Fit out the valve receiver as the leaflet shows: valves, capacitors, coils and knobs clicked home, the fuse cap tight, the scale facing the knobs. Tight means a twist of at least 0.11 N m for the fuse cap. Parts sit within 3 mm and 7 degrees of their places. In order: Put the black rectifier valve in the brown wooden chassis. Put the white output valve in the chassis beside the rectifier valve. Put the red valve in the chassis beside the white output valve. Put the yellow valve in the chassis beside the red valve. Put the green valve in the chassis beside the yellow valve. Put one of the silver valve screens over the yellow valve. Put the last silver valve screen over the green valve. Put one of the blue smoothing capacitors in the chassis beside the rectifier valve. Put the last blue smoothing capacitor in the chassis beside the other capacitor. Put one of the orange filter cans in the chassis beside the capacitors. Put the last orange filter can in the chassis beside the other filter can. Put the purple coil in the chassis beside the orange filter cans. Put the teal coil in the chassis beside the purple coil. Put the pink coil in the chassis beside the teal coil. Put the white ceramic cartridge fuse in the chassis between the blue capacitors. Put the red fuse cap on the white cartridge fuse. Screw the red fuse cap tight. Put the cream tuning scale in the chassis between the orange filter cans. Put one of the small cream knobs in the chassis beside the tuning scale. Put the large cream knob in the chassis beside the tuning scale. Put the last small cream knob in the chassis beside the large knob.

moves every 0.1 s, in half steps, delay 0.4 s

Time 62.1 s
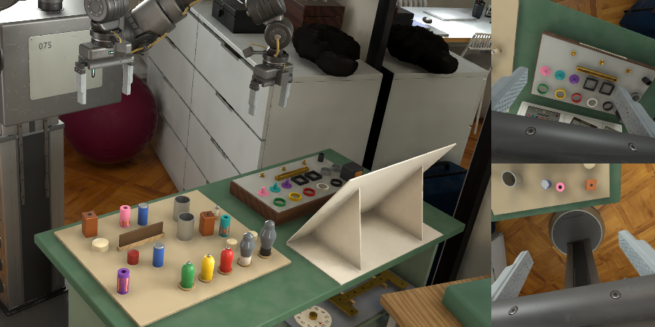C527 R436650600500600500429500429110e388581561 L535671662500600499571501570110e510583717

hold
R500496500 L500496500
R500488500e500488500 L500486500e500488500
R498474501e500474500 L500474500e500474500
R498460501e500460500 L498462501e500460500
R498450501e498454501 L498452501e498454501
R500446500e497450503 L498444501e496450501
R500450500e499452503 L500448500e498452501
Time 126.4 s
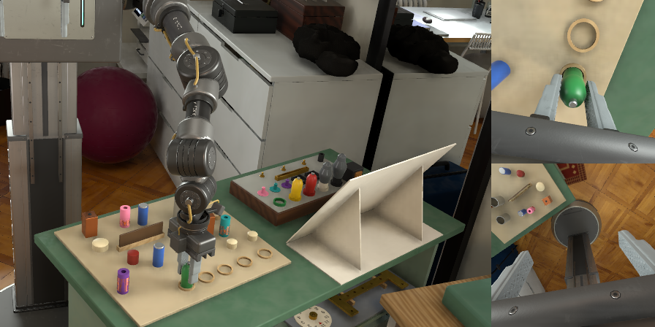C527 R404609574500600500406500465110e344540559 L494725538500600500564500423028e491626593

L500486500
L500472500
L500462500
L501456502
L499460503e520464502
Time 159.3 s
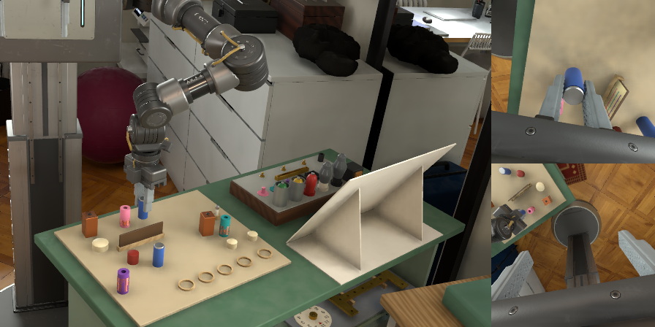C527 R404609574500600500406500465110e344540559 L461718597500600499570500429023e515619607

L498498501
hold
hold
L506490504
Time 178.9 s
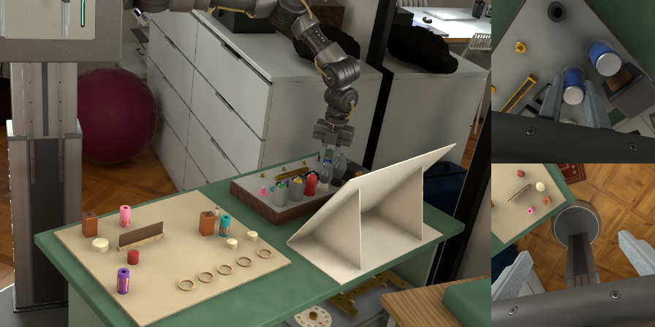C527 R404609574500600500406500465110e344540559 L587715675500600500594500466023e542607698

L500494500
L500482500
L496462499
L490442495
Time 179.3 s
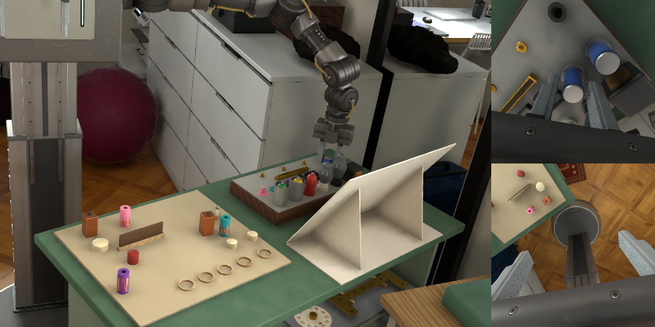C527 R404609574500600500406500465110e344540559 L587715675500600500594500466035e542607698

L478434487500502500500
L462438475500504500500
L440456462500506500511
L420476448501510502500
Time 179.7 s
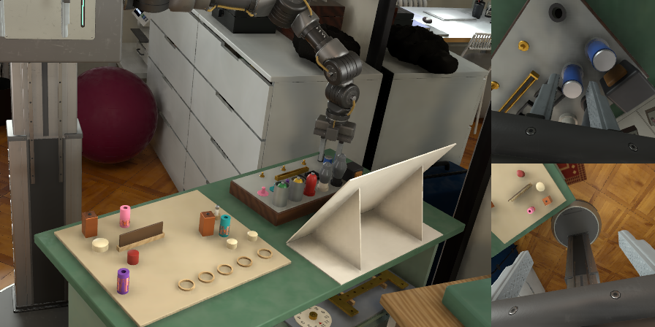C527 R404609574500600500406500465110e344540559 L586710675500600500594500466035e541605703

L407492442501512502500
L403498437501512502500
L401500437500512500500
L401500437500514500500
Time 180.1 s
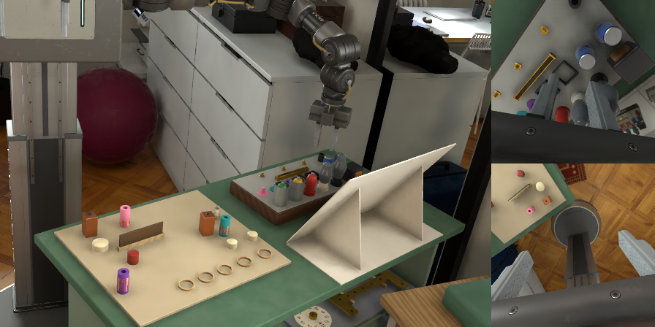C527 R404609574500600500406500465110e344540559 L577698669501600500593499463039e539603710

L401500437501514502500
L401500437499514503500
L401500437499512503500
L401500437501512502500
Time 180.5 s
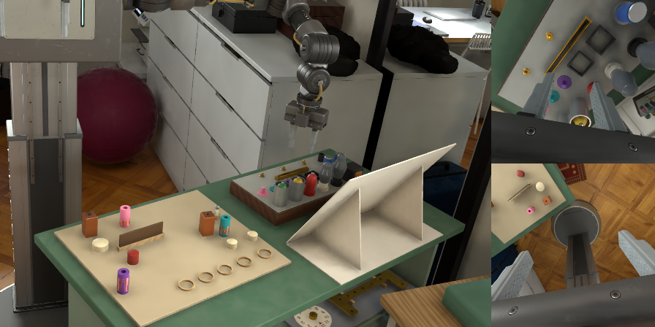C527 R404609574500600500406500465110e344540559 L558698657501600500589499455046e539603708

L402500439500514500500e519508423
L404500439500514500500e519504410
L404500439500512500500
L403500437501512502500
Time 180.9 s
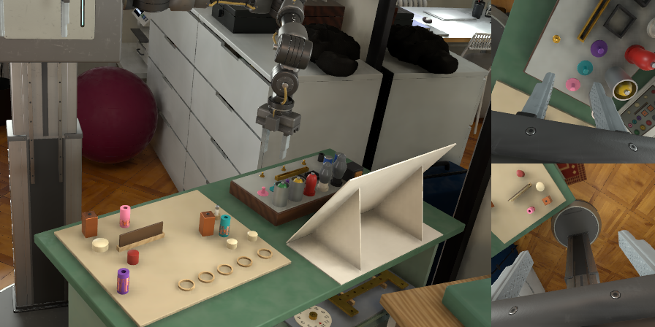C527 R404609574500600500406500465110e344540559 L538698644500600500585500447046e542604698

L402500439501514502500
L401500437499514503500e492504369
L401500437498512501500e481494358
L403498437500512500500e470488351
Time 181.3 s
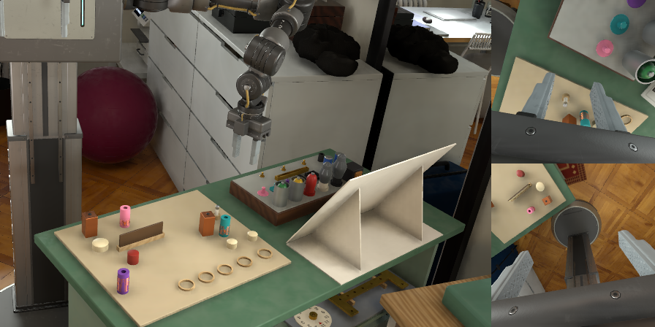C527 R404609574500600500406500465110e344540559 L518698632501600500580499439046e545606677

L401498437500514500500e456484348
L401500437500514500500e446488354
L401500437500514500500
L402500439501512502500
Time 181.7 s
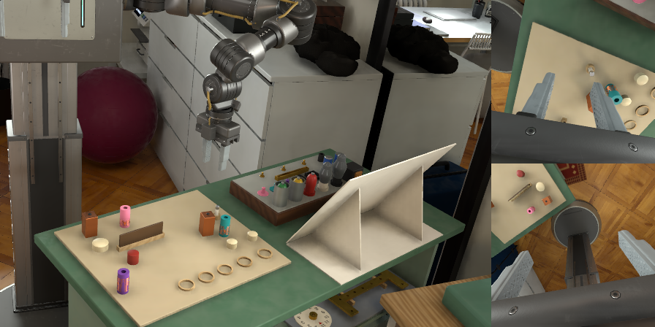C527 R404609574500600500406500465110e344540559 L498698620500600500574500433046e542605649

L403500441501512502500e419488385
L404502439498512501500e408484391
L403504437500514500500e408490401
L404506439500514500500e407508418
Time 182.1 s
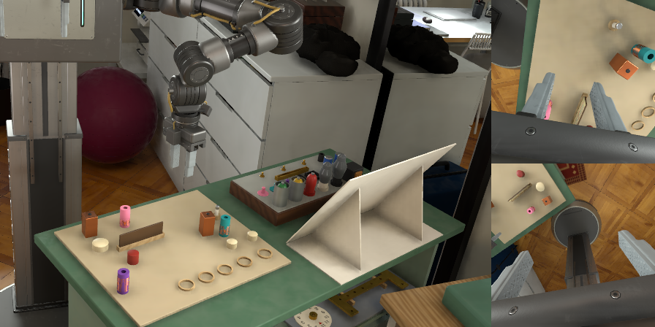C527 R404609574500600500406500465110e344540559 L478698607501600500567500426046e528605620

L404510439500512500500e406510427
L405516441498512501500e408516437
L410522445498512501500e414518448
L421530450498510501500
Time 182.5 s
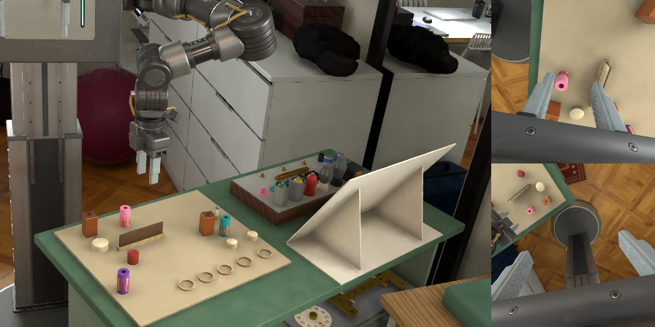C527 R404609574500600500406500465110e344540559 L458699595500600500560500420046e509603600

L440538462500506500500
L464544477
L484542491
L497534497
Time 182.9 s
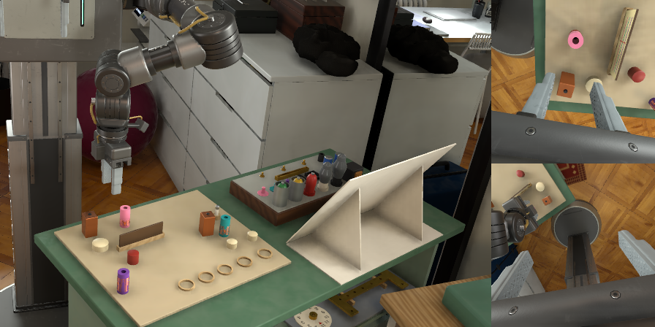C527 R404609574500600500406500465110e344540559 L439703583500600500553500415046e491607589

L500520500
hold
hold
L500500500
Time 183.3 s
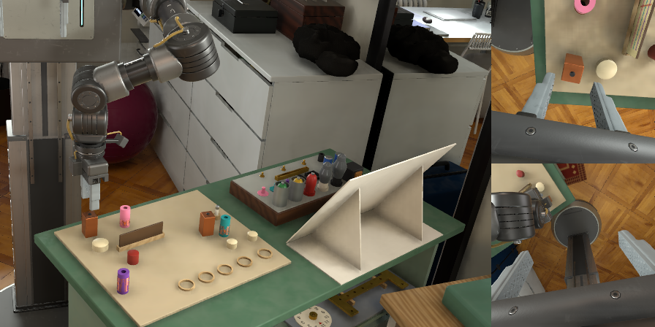C527 R404609574500600500406500465110e344540559 L432711579500600501552500414046e485614587

hold
hold
hold
L501500502
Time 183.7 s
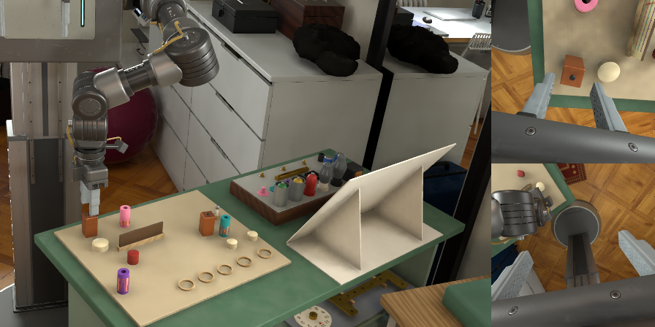C527 R404609574500600500406500465110e344540559 L432713579500600500552500414046e485615587

L501502502
hold
hold
hold
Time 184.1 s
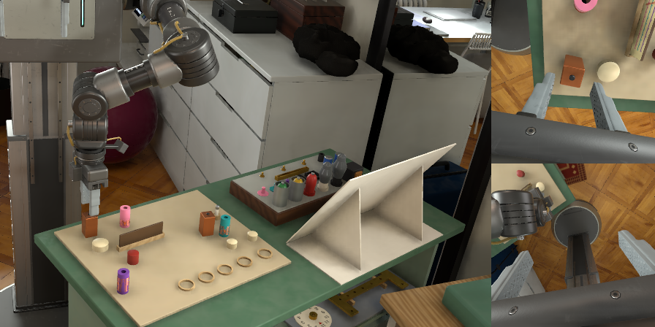C527 R404609574500600500406500465110e344540559 L432713579500600500552500414046e485615587

L501512502
L499526503500498500500
L499540503
L498548501
L500540500
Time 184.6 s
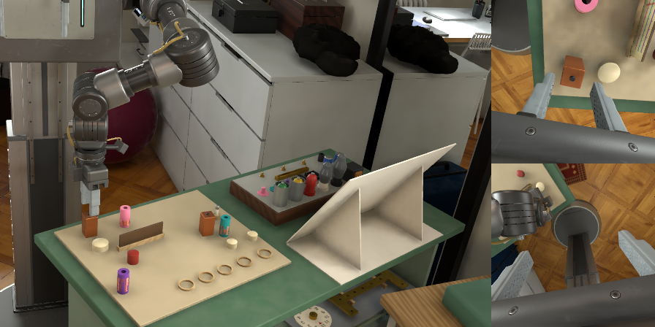C527 R404609574500600500406500465110e344540559 L432713579500600500552500414046e485616587

L500528500
hold
hold
hold
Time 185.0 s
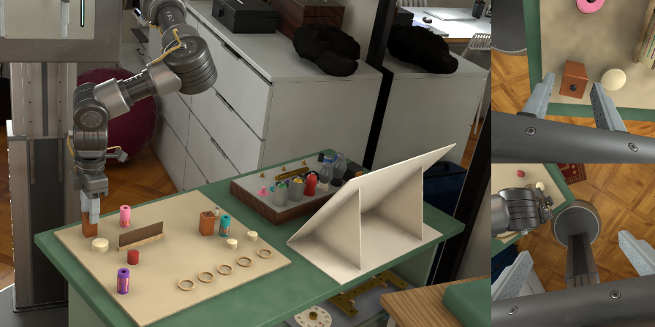C527 R404609574500600500406500465110e344540559 L432721579500600500552500415046e484622588

L500500500500498500460
L500500500500498500460
L501500502500500500460
L501500502500500500460
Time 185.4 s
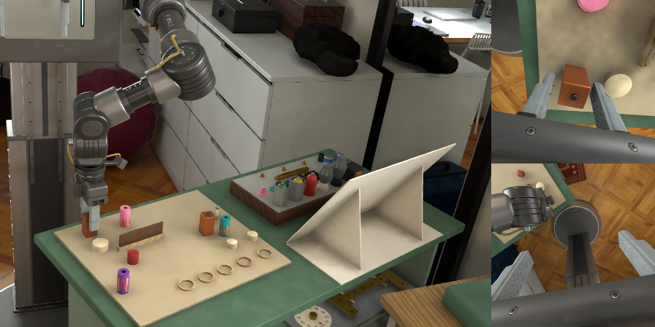C527 R404609574500600500406500465110e344540559 L432724579500600500552500415046e484624589

L500500500500500500470
hold
L500496500
L500490500e499488496
